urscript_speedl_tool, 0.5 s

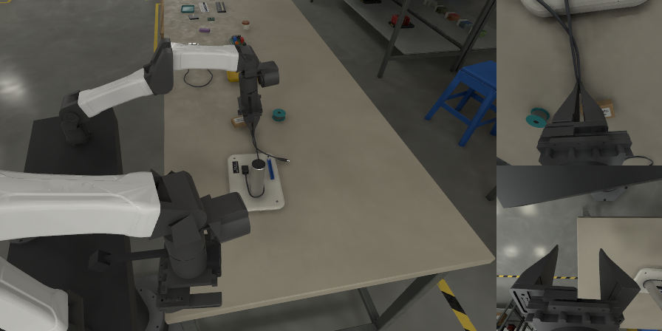R -129 566 228, -1 100 -3, -9 3 100, 75. L 29 682 809, 8 100 1, -99 8 -11, 3. Camera 694, 2 72 69, 100 -2 0

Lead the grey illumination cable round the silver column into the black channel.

speedl(in_tool([0.000, 0.000, 0.000, 0.00, 0.00, 0.00]), a=5) # right
rq_move(0) # right
speedl(in_tool([-0.005, -0.012, -0.003, 0.05, 0.01, 0.00]), a=5) # left
rq_move(124) # left
